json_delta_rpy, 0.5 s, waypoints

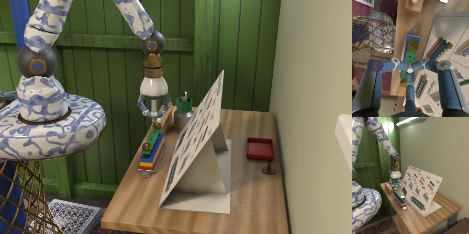R 385 106 129, 0 0 -100, 95 -31 0, 9, tips 0 -13 132, 11 6 132, -11 6 132. Base. Camera 647 -1020 669, -15 89 -42, 99 17 0

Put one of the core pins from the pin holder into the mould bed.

{"arm": {"position": {"x": 0.0, "y": 0.2, "z": -6.9}, "grip": 0.00, "thumb": {"thumb_x": 0.0, "thumb_y": 3.9, "thumb_z": -2.3}, "index": {"index_x": -6.5, "index_y": -3.3, "index_z": -4.3}, "middle": {"middle_x": 6.3, "middle_y": -3.3, "middle_z": -4.3}}, "base": {"forward": 0.0, "left": 0.1, "turn_left": 0.0}}
